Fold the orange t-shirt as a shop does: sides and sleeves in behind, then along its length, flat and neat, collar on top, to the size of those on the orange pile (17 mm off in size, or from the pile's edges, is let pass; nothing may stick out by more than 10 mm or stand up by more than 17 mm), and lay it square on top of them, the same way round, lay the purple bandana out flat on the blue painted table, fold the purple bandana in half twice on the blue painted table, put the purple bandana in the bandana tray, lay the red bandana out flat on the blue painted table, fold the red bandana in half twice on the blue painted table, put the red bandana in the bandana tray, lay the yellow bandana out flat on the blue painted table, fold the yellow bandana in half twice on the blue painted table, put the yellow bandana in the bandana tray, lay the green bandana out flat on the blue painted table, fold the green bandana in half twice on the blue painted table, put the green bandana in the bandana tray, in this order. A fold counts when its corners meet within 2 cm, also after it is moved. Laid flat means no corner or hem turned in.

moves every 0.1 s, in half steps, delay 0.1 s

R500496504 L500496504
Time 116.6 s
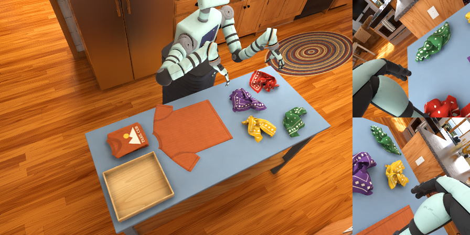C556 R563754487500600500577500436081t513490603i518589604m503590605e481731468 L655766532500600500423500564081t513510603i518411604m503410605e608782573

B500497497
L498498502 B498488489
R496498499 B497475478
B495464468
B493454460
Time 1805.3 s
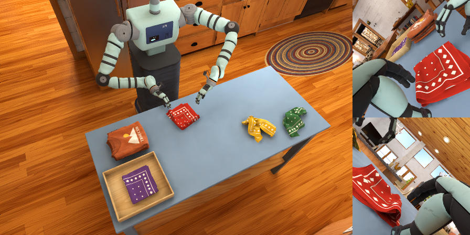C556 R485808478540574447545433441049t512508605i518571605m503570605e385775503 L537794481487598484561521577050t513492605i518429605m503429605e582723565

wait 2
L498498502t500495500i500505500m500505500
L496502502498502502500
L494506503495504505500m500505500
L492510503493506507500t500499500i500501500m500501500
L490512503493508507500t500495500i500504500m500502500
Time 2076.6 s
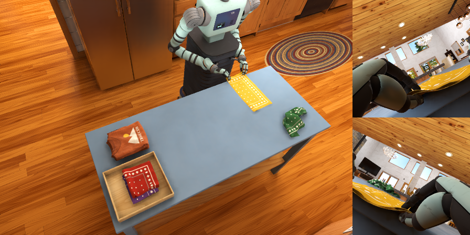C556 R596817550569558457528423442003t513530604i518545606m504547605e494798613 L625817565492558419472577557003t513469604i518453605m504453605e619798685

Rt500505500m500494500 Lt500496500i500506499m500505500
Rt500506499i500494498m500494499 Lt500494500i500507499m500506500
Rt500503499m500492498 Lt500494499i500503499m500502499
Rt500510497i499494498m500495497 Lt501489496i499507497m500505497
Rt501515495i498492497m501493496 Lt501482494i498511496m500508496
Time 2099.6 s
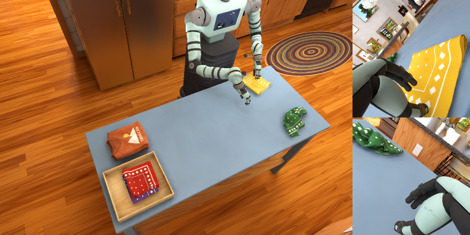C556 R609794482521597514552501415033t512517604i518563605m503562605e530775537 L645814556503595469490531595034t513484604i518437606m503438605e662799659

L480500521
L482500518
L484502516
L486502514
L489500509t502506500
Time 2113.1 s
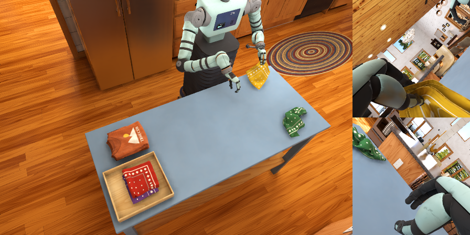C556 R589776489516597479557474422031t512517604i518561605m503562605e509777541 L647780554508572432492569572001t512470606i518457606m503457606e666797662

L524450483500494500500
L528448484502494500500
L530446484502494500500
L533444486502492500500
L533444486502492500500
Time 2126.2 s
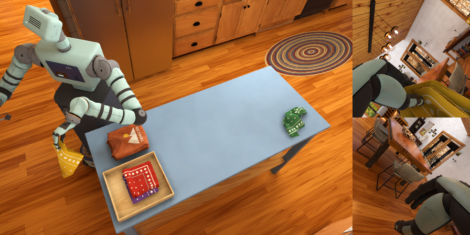C556 R270777382499597474494474404031t512517604i518561605m503562605e242778473 L369738366477577440529564571001t512470606i518457606m503457606e450755421

hold
hold
hold
hold
L504496498
L507498493
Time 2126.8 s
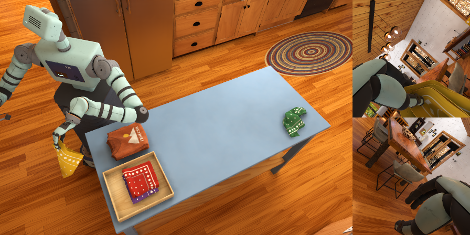C556 R270776382499597474494474404031t512517604i518561605m503562605e242777473 L369738366477577440529564571001t512470606i518457606m503457606e452752421

L512498486498500500500
L516498480
L521500473498498500500
L526502467496498502500
L529500460496498502500
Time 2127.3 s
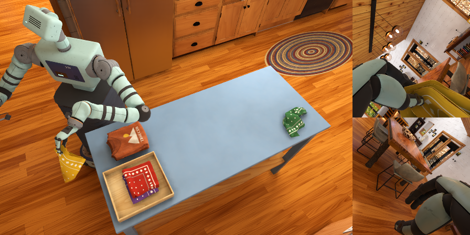C556 R270776382499597474494474404031t512517604i518561605m503562605e242777473 L373739360477576439528565571001t512470606i518457606m503457606e454752423

L533500458496498500500
L535502455496498500500
L535502453496498502500
L536502451496498502500
L536502451
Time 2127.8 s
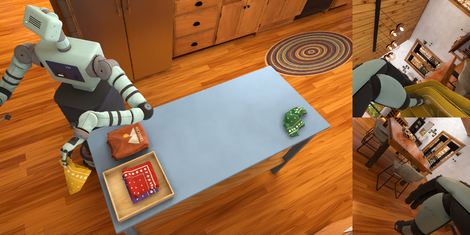C556 R270776382499597474494474404031t512517604i518561605m503562605e242777473 L382740348476574437526567569001t512470606i518457606m503457606e458752426

L536502453496498500500
L535502455494498503500
L535502459
L534502462496500500500
L532500464496498500500
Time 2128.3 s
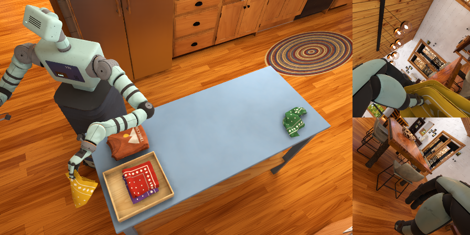C556 R270776382499597474494474404031t512517604i518561605m503562605e242777473 L393742333476571434524570567001t512470606i518457606m503457606e459751427

L530500466496498500500
L532502468
L534504468498500500500
L536502465496498500500
L538502465
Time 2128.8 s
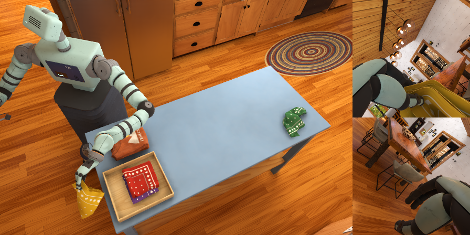C556 R270776382499597474494474404031t512517604i518561605m503562605e242777473 L402743323476569432524572565001t512470606i518457606m503457606e459748426

L536502465498500502500
L536502467496500502500
L538504469
L536504469498498500500
L535504471498498500500
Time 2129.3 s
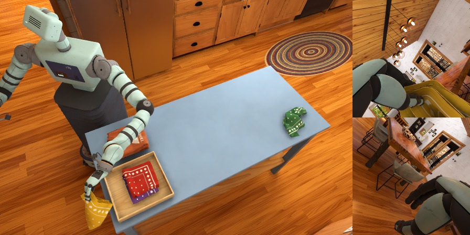C556 R270776382499597474494474404031t512517604i518561605m503562605e242777473 L412745312475568431522574564001t512470606i518457606m503457606e459743424

L533504474
L529504476498500500500
L528502480
L526504483498498500500
L524506485498498500500
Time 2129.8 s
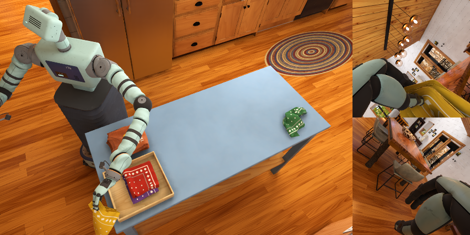C556 R270776382499597474494474404031t512517604i518561605m503562605e242777473 L421747305475566429522575563001t512470606i518457606m503457606e457731421

L521510487
L519510490
L517514492498500498500
L517516492
L515518492
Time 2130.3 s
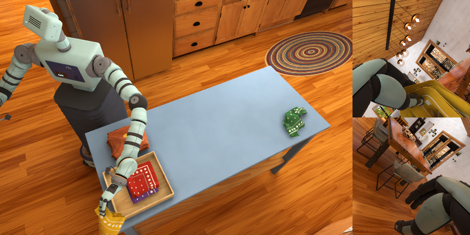C556 R270776382499597474494474404031t512517604i518561605m503562605e242777473 L427751300475565428521576561001t512470606i518457606m503457606e453724417

L513516492
L511516495500498500500
L510512497
L508508499498500500500
L504504500
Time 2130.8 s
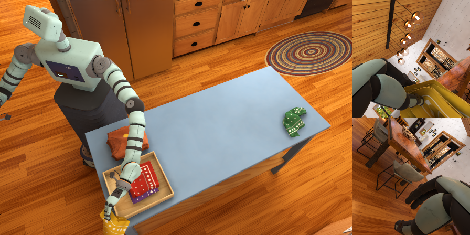C556 R270776382499597474494474404031t512517604i518561605m503562605e242777473 L431756298475565428521576561001t512470606i518457606m503457606e449727414

hold
hold
hold
hold
hold
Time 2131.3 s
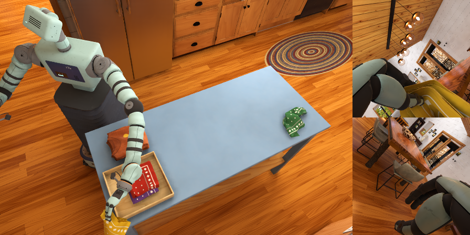C556 R270776382499597474494474404031t512517604i518561605m503562605e242777473 L432757297475564428521577561001t512470606i518457606m503457606e448728413

L497496504
hold
hold
hold
hold
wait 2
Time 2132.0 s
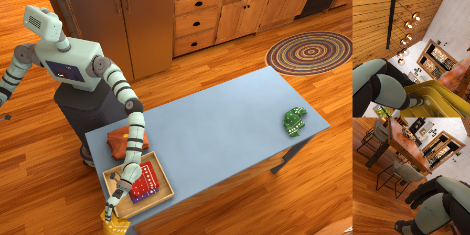C556 R270776382499597474494474404031t512517604i518561605m503562605e242777473 L431757297475564428521577561001t512470606i518457606m503457606e448728413

hold
L499502504
L499510506
L499520504
L499530504
L499540504498500500500
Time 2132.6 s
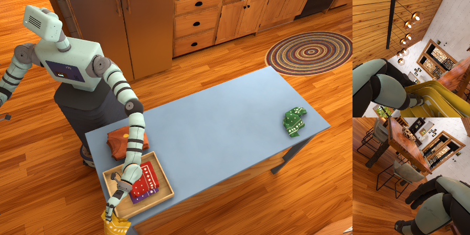C556 R270776382499597474494474404031t512517604i518561605m503562605e242777473 L431760298475564428521577561001t512470606i518457606m503457606e448730413

L499546504
L497548504498498500500
L497550504498498502500
L499548504498500502500
L499544504498500500500
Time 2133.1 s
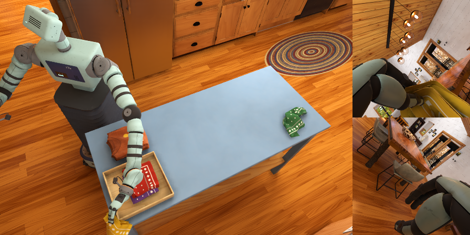C556 R270776382499597474494474404031t512517604i518561605m503562605e242777473 L431774298475563427520578560001t512470606i518457606m503457606e443739411

L499536504498500500500
L499528504
L499522508
L499516512
L504512518
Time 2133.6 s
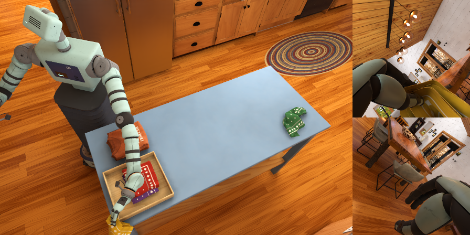C556 R270776382499597474494474404031t512517604i518561605m503562605e242777473 L431784298474562426520578559001t512470606i518457606m503457606e434749409

L507510523
L505510528502500498500
L506508532
L506506533502500500500
L508506533
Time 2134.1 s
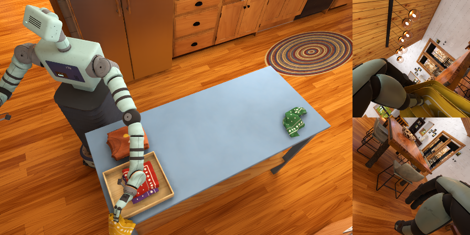C556 R270776382499597474494474404031t512517604i518561605m503562605e242777473 L433788303475563426520578560001t512470606i518457606m503457606e444748414

L508504533502500500500
L508504531
L508504531502502500500e524488515
L508502531504502500500
L508502533
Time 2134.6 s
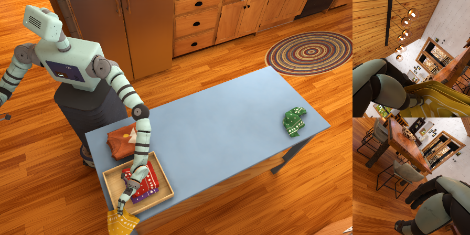C556 R270776382499597474494474404031t512517604i518561605m503562605e242778473 L436791311475565428521576561001t512470606i518457606m503457606e454746420

L508502533502500498500
L508502535504500498500
L509500537
L510500535504500500500
L510500535504500500500
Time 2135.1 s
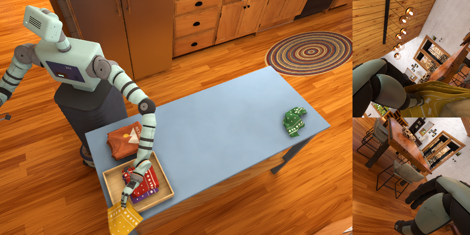C556 R270776382499597474494474404031t512517604i518561605m503562605e242778473 L439793320476567430521574563001t512470606i518457606m503457606e462743427

L508500535504500498500
L508500533504502498500
L508500533504502500500
L508500535504500500500
L509500537504500500500
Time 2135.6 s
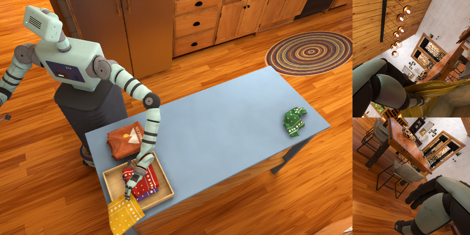C556 R270776382499597474494474404031t512517604i518561605m503562605e242778473 L442794329477570433523571566001t512470606i518457606m503457606e467739433

L511500539504500500500
L510500535504500498500
L508500531
L505498524502500500500
L502496516
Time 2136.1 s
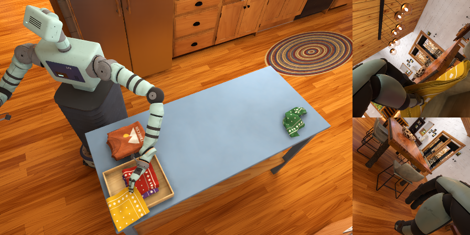C556 R270776382499597474494474404031t512517604i518561605m503562605e242778473 L445795338478573435523569569001t512470606i518457606m503457606e472735439

L499496508502502500500
hold
hold
hold
L500496504
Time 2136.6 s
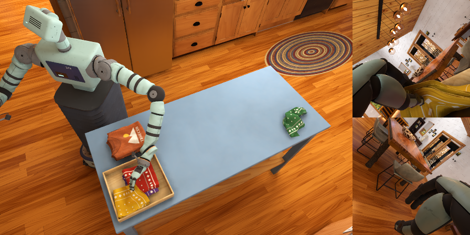C556 R270776382499597474494474404031t512517604i518561605m503562605e242778473 L445795340478573436524568570001t512470606i518457606m503457606e472734440

hold
L498496502
hold
hold
L501496506
L501496510
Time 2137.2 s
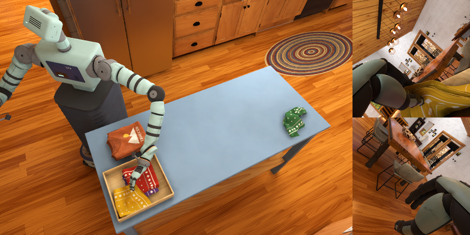C556 R270776382499597474494474404031t512517604i518561605m503562605e242778473 L446795340478573436524568570001t512470606i518457606m503457606e472734440

L502496516502500500500
L505496522504500498500
L507498527504500498500
L508498529504500498500
L508498529506500499500
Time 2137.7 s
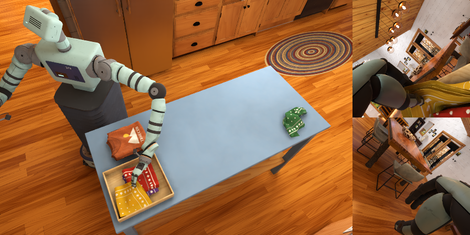C556 R270776382499597474494474404031t512517604i518561605m503562605e242778473 L447796345479575438524566571001t512470606i518457606m503457606e474731443

L508496529506500499500
L508498529506500497500
L507498527
L505498528504500498500
L507498525506500497500
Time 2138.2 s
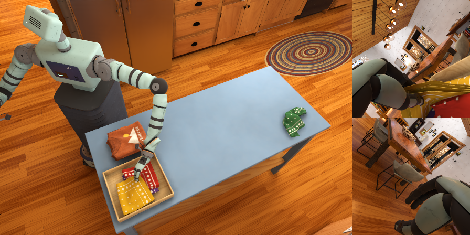C556 R270776382499597474494474404031t512517604i518561605m503562605e242778473 L450796352480578441525562574001t512470606i518457606m503457606e476727446

L507500525506500499500
L507502527506500499500
L507502527506500497500
L507500527506500497500
L505502526
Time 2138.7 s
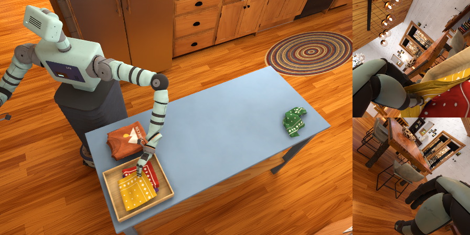C556 R270776382499597474494474404031t512517604i518561605m503562605e242778473 L452797359482582445526558577001t512470606i518457606m503457606e477722449

L507502523504502500500
L505502522506502499500
L502500518504500498500
L502498514502500498500
L501498510
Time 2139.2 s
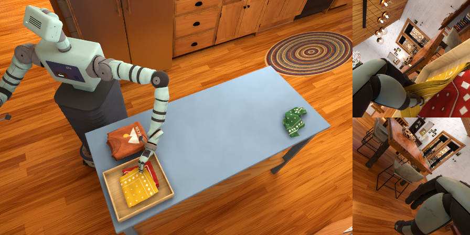C556 R270776382499597474494474404031t512517604i518561605m503562605e242778473 L454799365483584449527554580001t512470606i518457606m503457606e477719452

hold
hold
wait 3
L500496500
hold
hold
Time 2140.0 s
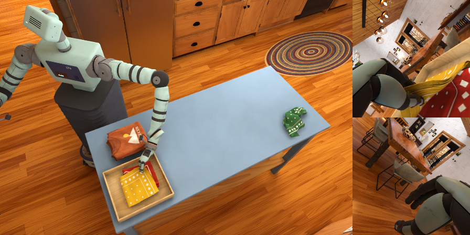C556 R270776382499597474494474404031t512517604i518561605m503562605e242778473 L455799365483584449527554580001t512470606i518457606m503457606e477719452

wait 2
L499498504
L499498506502498500500
L501500510504498500500
L502504514504500498500
L502506516504502498500
L504506516504500500500
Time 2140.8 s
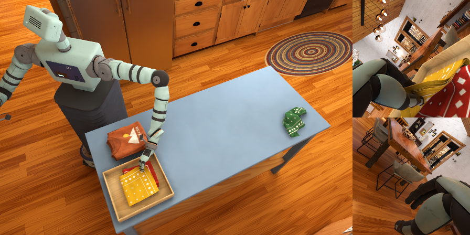C556 R270776382499597474494474404031t512517604i518561605m503562605e242778473 L455800367484586451527552581001t512470606i518457606m503457606e477719452

L504508516504500500500
L504510516506500497500
L504508516506500497500
L502508514504500498500
L501508512
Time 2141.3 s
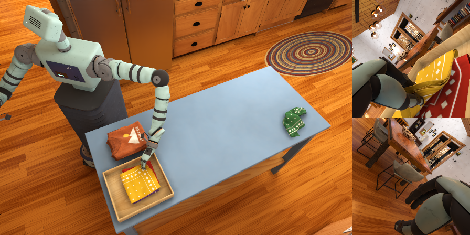C556 R270776382499597474494474404031t512517604i518561605m503562605e242778473 L456804370485588455528547583001t512470606i518457606m503457606e477718453

L503508512504500500500
L503510510
L501510510502500498500
L501510510502500498500
L501508508502500500500
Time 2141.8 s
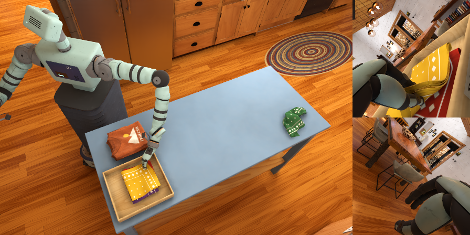C556 R270776382499597474494474404031t512517604i518561605m503562605e242778473 L457807373486589457529545585001t512470606i518457606m503457606e478719453

L501504506502500500500
L499502504
L499500504
hold
hold
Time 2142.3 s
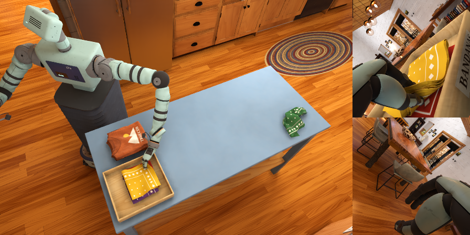C556 R270776382499597474494474404031t512517604i518561605m503562605e242778473 L458809374486590459529544585001t512470606i518457606m503457606e478721453

hold
L498494500t502479492i499512495m501507497
Lt501488496i499504498m500500498
L498494498t500499498i499493500m500494499
L498492498t500495499i498497500m500499499
Lt500502499i499492500m500495500
L498494502t500509500i499489499m500491500
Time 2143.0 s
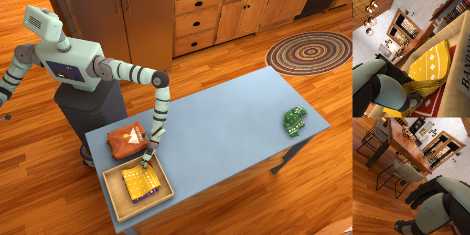C556 R270776382499597474494474404031t512517604i518561605m503562605e242778473 L458809373486590459529543585003t513469605i518453606m504453605e478720453

Lt500512499i499488499m500490500
Lt500508500i500493500
Li501498500m500497500
hold
L500496504i500501500
L501494506
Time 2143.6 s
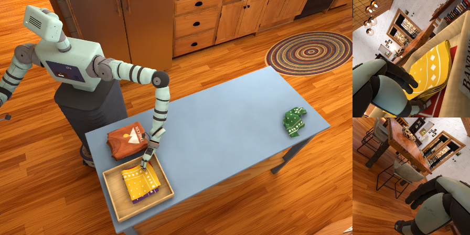C556 R270776382499597474494474404031t512517604i518561605m503562605e242778473 L458809373486590459529543585023t513478605i518443605m504443605e478720453

L499494506
L499494506t500502500i500498500m500497500
L501494508t500504500i500496500m500496500
L501494508
L501492508t500502500i500498500
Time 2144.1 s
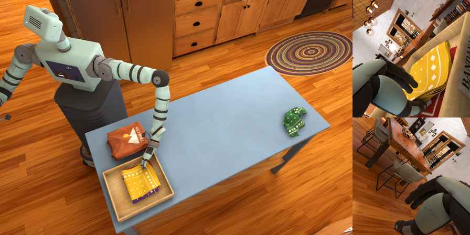C556 R270776382499597474494474404031t512517604i518561605m503562605e242778473 L458808375486590459529544585026t513480605i518442605m504441605e478719453

L501492508t500502500i500498500m500498500
L501490508t500503500i500497500m500497500
L501486508m500497500
L499486508
L499488508
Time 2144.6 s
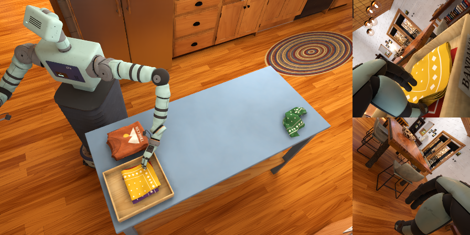C556 R270776382499597474494474404031t512517604i518561605m503562605e242778473 L459806376486590459529543585034t512484605i518437605m504437605e478717454

hold
hold
hold
hold
hold
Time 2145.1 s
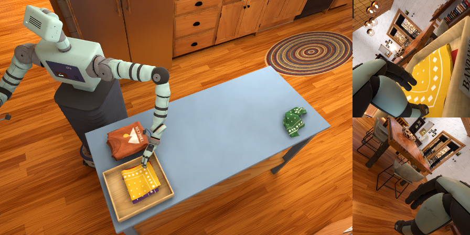C556 R270776382499597474494474404031t512517604i518561605m503562605e242778473 L459805377486590459529543585036t512485605i518437605m504436605e477716455

hold
L499492504
L501488506502500500500
L501482510504498500500
L502476514504498500500
L504470516506498497500
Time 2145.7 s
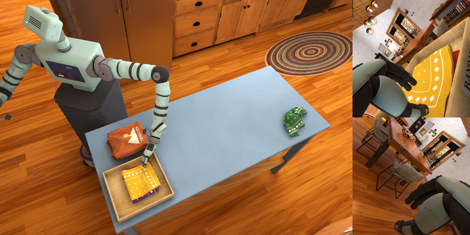C556 R271776382499597474494474404031t512517604i518561605m503562605e242778473 L459804378486591460528542586036t512485605i518437605m504436605e477713455

L502466518506496497500
L504464520506496497500
L505462522508496499500
L505462522508496499500
L505462522508496497500
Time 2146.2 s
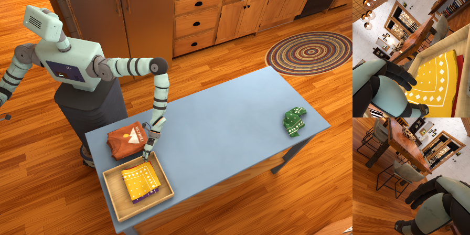C556 R270776382499597474494474404031t512517604i518561605m503562605e242778473 L461795383490593465526536590036t512485605i518437605m504436605e475703460

L504464520508496497500e491466523
L504466518508498499500
L504470518506498499500
L504474516504498500500
L501480510504498500500
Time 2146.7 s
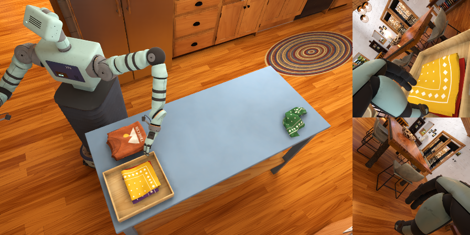C556 R270776382499597474494474404031t512517604i518561605m503562605e242778473 L463786388493596471524530593036t512485605i518436605m504436605e472693465

L501486506
hold
hold
hold
B499501500
L499496504 B497503500
